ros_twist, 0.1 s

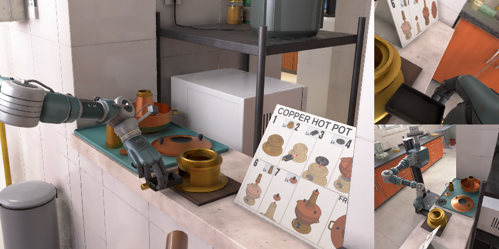R 470 -488 52, 19 2 -98, 10 -99 0, 46, tips 15 16 124, 24 77 125, 6 77 125, -10 43 56, -22 42 51. Base. Camera -86 -1619 629, 48 82 -31, 86 -50 0

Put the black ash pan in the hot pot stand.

twist: {linear: {x: 0.121, y: 0.009, z: -0.013}, angular: {x: -0.09, y: -0.08, z: 0.00}}
gripper: {position: 0.032}
thumb: {thumb_x: 0.000, thumb_y: 0.000, thumb_z: 0.000}
index: {index_x: 0.000, index_y: 0.000, index_z: 0.000}
middle: {middle_x: 0.000, middle_y: 0.000, middle_z: 0.000}
ring: {ring_x: 0.000, ring_y: 0.000, ring_z: 0.000}
little: {little_x: 0.000, little_y: 0.000, little_z: 0.000}
cmd_vel: {linear: {x: 0.000, y: 0.000}, angular: {z: 0.00}}
